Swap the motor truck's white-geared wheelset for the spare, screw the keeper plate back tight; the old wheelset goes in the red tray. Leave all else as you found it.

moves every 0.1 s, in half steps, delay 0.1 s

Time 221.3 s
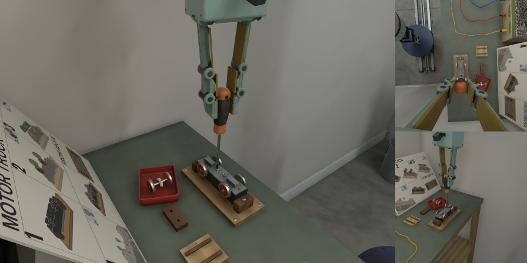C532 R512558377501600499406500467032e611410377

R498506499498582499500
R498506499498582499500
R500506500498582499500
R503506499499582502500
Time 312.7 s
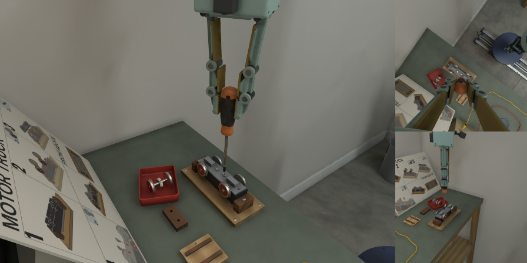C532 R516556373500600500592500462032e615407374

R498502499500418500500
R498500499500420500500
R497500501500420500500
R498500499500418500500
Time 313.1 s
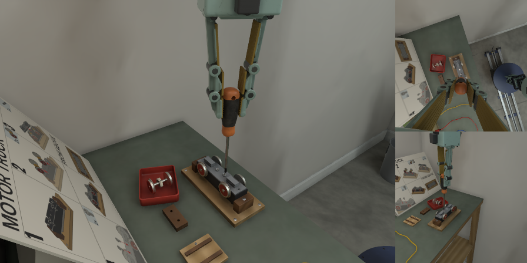C532 R515556372500600500598500522032e615407374

R498500499500418500500
R498500499500418500500
R498500499500418500500
R498502499500418500500
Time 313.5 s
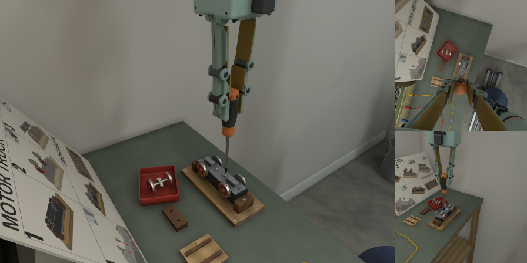C532 R515556372500600500567500574032e615408374

R499502497500418500500
R499500497500440500500
R500498500500472500500
hold
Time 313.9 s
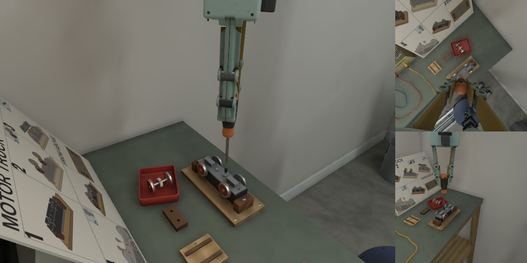C532 R515556372500600500523500597032e614408374

hold
hold
R503504499502500504500
R504506498503500507500
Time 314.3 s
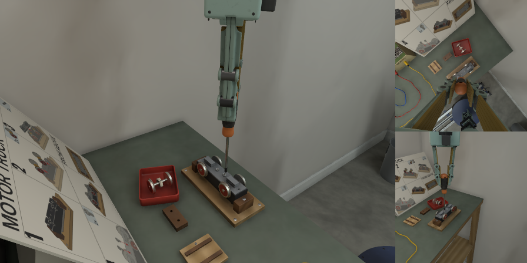C532 R515556372500600500522500598032e614408374

R504508498
R500508500
R500510500
R500508500500506500500
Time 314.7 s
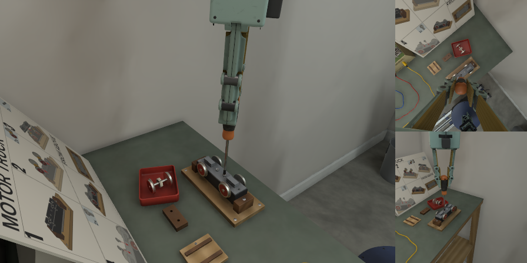C532 R515558372497600501522500598032e616407373

R502506501500532500500
R500506500500562500500
R500506500500576500500
R502506501500578500500
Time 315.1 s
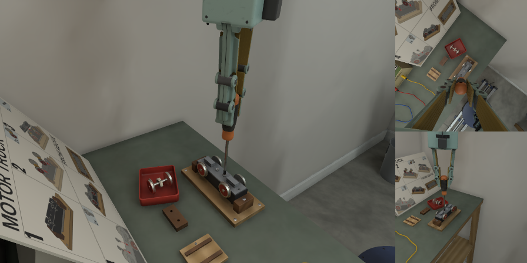C532 R515558372497600502557500582032e615407373

R502506501500580500500
R500506500501582498500
R501506498501582498500
R501506498501582498500
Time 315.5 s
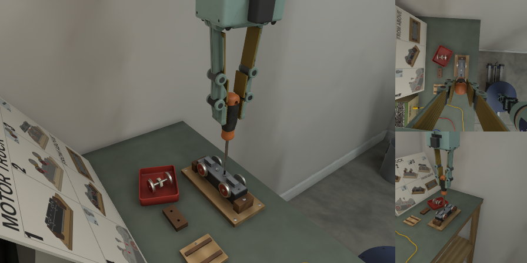C532 R515558372499600504593500536032e614408372

R502506501501582498500
R502506501499582497500
R502506501499580497500
R503506499499554497500
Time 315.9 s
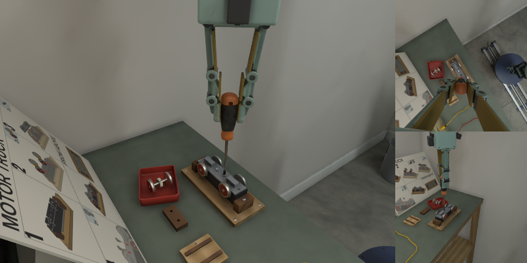C532 R515558372500600503599500484032e614408372

R501506498501522498500
hold
R503506499
R503506499499504497500
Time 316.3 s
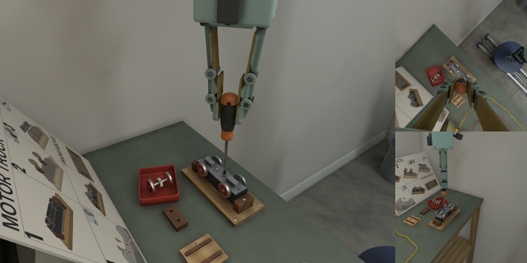C532 R515558372501600504595501468032e613409372

R503506499499530497500
R501506498499562497500
R501506498499580497500
R503506499498584499500
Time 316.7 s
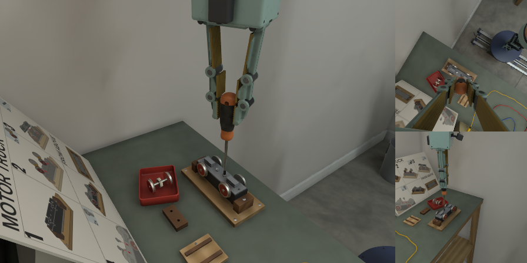C532 R515558372502600504581501441032e613409372

R503506499498586499500
R501506498497586498500
R501506498497586498500
R501506498498586499500
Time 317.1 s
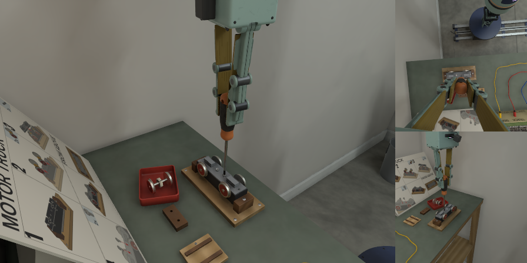C532 R515558372503600502531501405032e612409373

R501506498498586499500
R498506499497586498500
R500506500496586499500
R501506498497586501500
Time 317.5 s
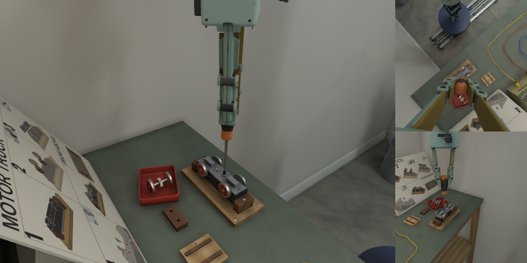C532 R515558372503600499461501408032e612410374

R501506498497586501500
R499506497498584499500
R498506499497586501500
R499506497497586501500
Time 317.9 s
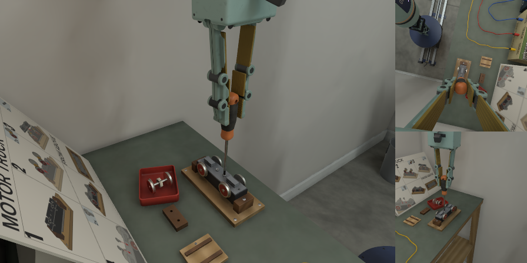C532 R516558372502600498418500442032e613409374

R500506500497584501500
R498506499497582501500
R499506497499582502500
R499508497500582500500
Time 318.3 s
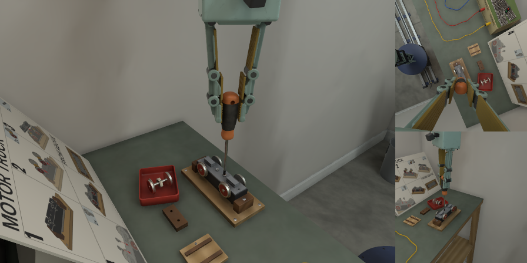C532 R516558372500600497400500500032e614408375

R499508497500582500500
R500506500497582501500
R500506500499582502500
R500506500500580500500
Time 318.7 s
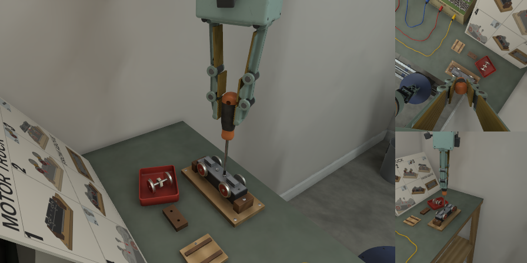C532 R516558372497600498423499563032e615407375

R498506499500580500500
R500506500500580500500
R502506501499570502500
R500506500500540500500
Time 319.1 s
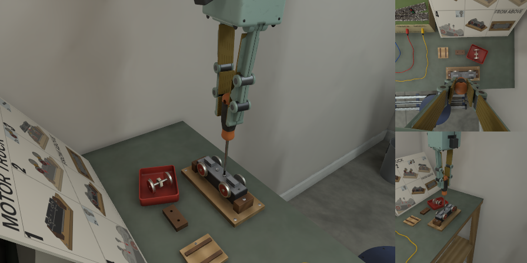C532 R515558372497600500463499593032e615407374

hold
hold
hold
R502502501
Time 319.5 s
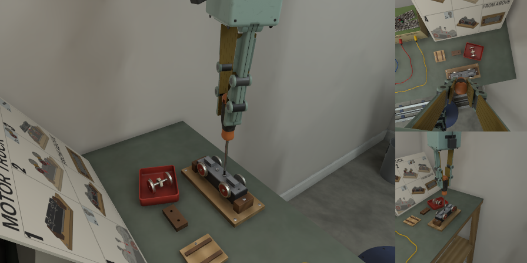C532 R515558372497600500474499596032e615407374

R502498501500496500500
R502496501500468500500
R501496498500438500500
R500498500500424500500
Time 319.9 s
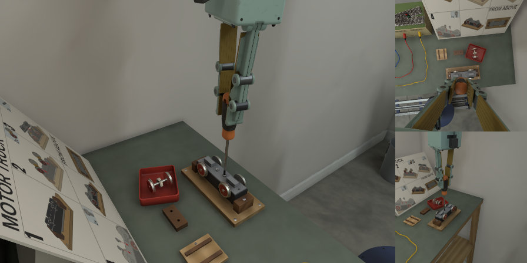C532 R516558372496600499458499591032e616407374

R500500500500424500500
R500500500500424500500
R500500500500422500500
R500500500500420500500
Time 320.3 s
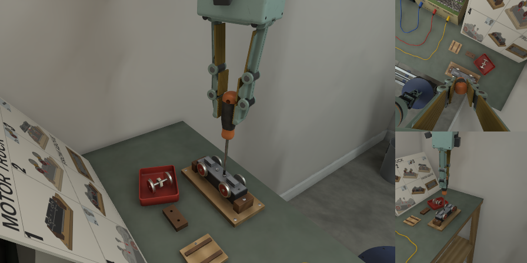C532 R516558372497600497415499553032e616407375

R500500500500420500500
R499500497500420500500
R499500497500420500500
R500500500498418499500
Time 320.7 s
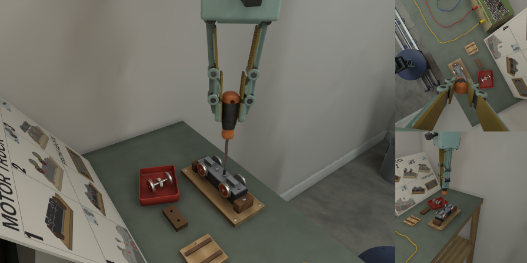C532 R516558372500600497400499496032e614408375

R500500500498418499500
R500502500498418499500
R501502498500416500500
R500502500497416501500
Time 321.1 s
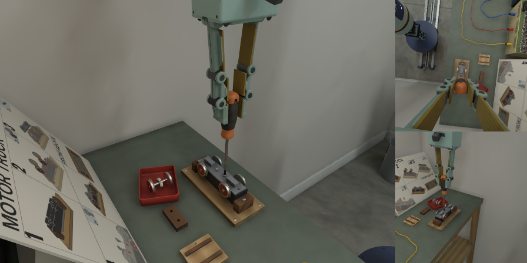C532 R516558372502600497421500439032e613409375

R500500500498416499500
R500500500498416499500
R500502500498416499500
R500502500497416501500
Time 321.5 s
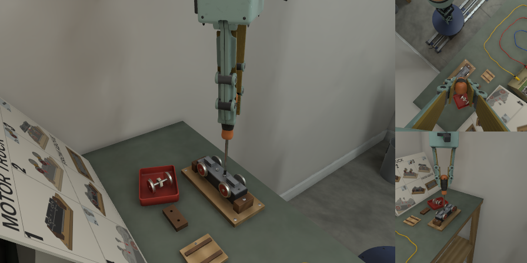C532 R516558372504600499473500404032e612410374

R500502500498414499500
R501502498498414499500
R501502498498414499500
R502502501498416499500
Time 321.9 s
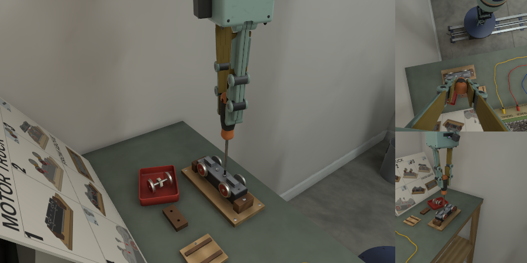C532 R516558372504600502536500407032e612410373

R500502500498416499500
R500502500498416499500
R501502498498416499500
R501500498498416499500
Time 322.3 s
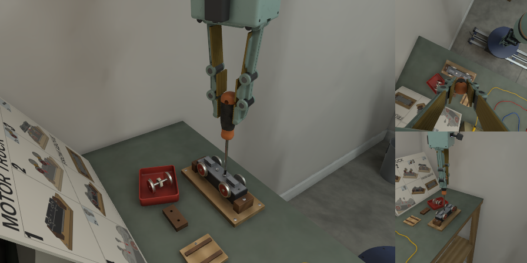C532 R516558372502600504584500446032e612409372

R501500498499416497500
R500502500499416497500
R500502500498418499500
R500502500498420499500
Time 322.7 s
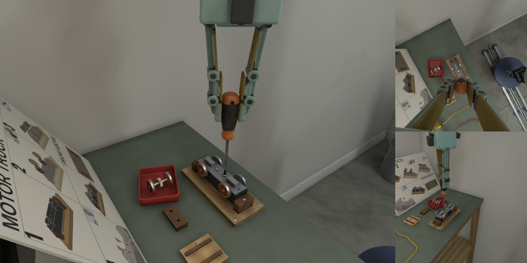C532 R516558372500600505600500506032e614408372

R500502500499430497500
R500506500499458497500
R500510500499496497500
R503510499499540497500
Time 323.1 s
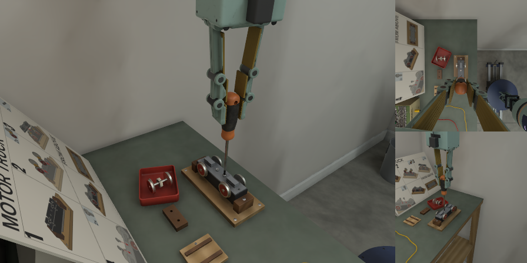C532 R515558372498600504589500545032e615408372

R501508498499570497500
R503508499499558497500
R502508501499526497500
hold
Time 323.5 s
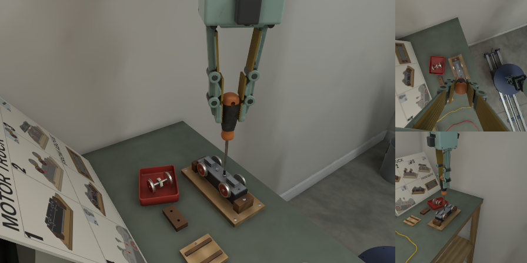C532 R515558372499600505600500510032e614408372

hold
R501508498499538497500
R501508498499572497500
R501508498498586496500
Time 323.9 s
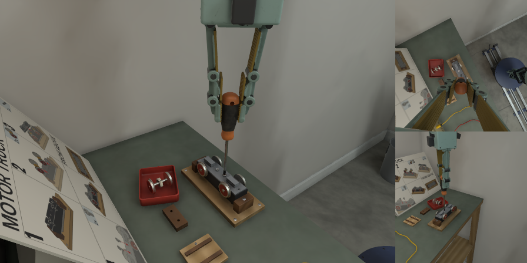C532 R515558372500600505600501492032e614408372

R502508501497588498500
R503508499496588499500
R503508499496586499500
R501508498497586498500
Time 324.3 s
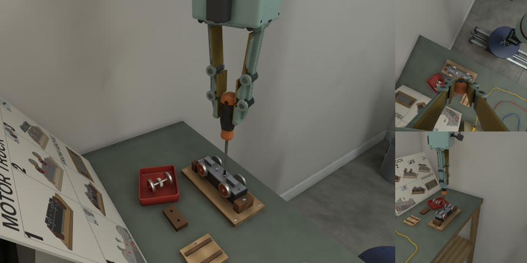C532 R516558372501600503575501434032e613409372

R501510498497588498500
R501510498496588499500
R501510498496586499500
R499510497496586499500
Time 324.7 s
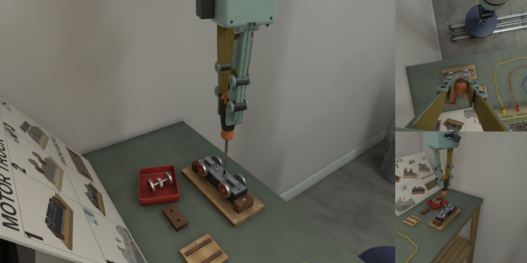C532 R516558372502600501522501402032e612409373

R499510497496588499500
R498508499496588499500
R498510499496588499500
R498510499497586501500
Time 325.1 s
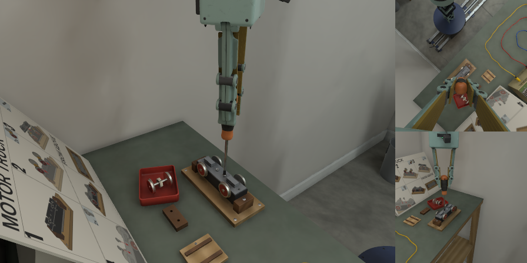C532 R516558372503600500460501409032e612409374

R501510498497586501500
R500510500497586501500
R500508500497584501500
R500508500499584502500
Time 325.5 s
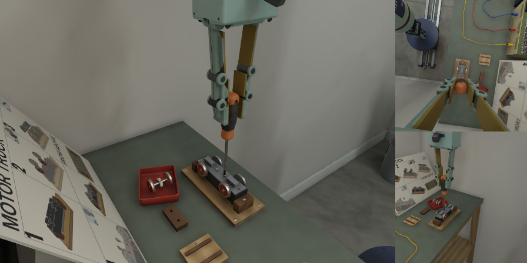C532 R516558372501600498414500450032e613409374

R500510500499584502500
R498510499499584502500
R497508501500582500500
R498510499500582500500
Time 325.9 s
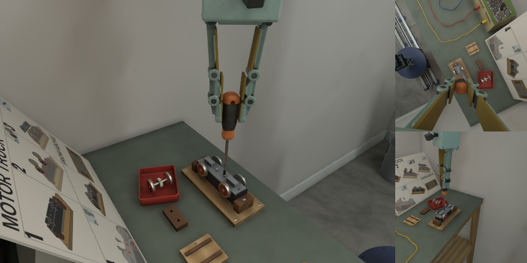C532 R516558372499600498400499508032e614408375

R500510500500580500500
R500510500500580500500
R499510502500582500500
R500510500500582500500
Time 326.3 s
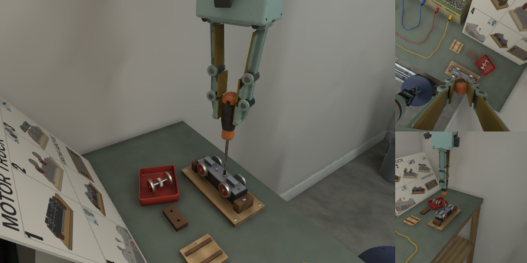C532 R516558371498600499422499562032e615407374

R502510501500580500500
R502508501500580500500
R501508503498560499500
R501508503498530499500
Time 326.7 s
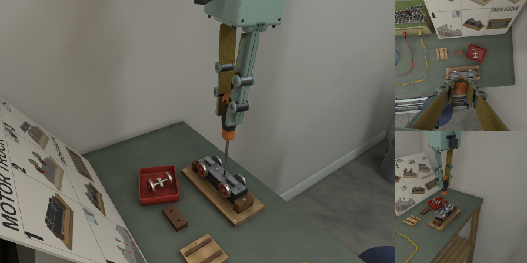C532 R516558371496600500468499595032e616407374

hold
R500508500501502498500
hold
hold
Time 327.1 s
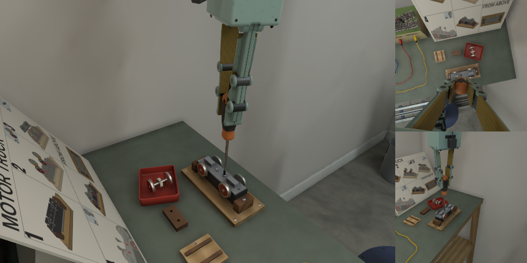C532 R515558372497600500474499597032e616407374

R502506501
R502500501
R502496501500482500500
R502496501500450500500
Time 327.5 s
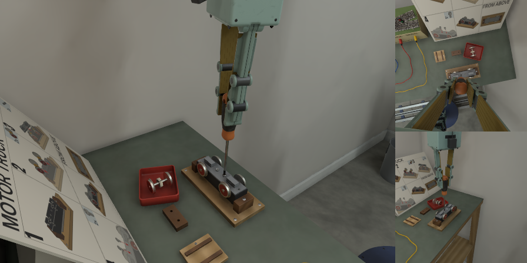C532 R515558372497600500472499596032e616407374

R500498500500428500500
R500500500500422500500
R500500500498422499500
R500498500498422499500
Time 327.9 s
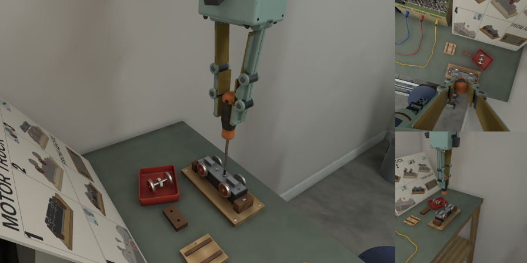C532 R516558372497600498428499569032e616407374

R500500500500422500500
R500500500500420500500
R500500500500420500500
R500500500500420500500
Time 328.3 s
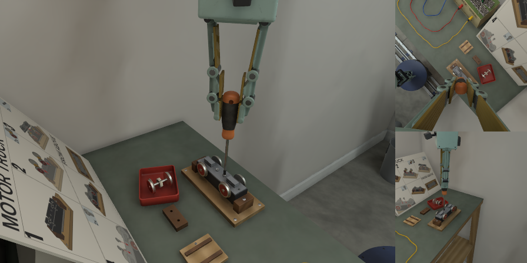C532 R516558372499600497401499517032e615408375

R500500500500418500500
R500500500500418500500
R500500500500418500500
R500500500500416500500
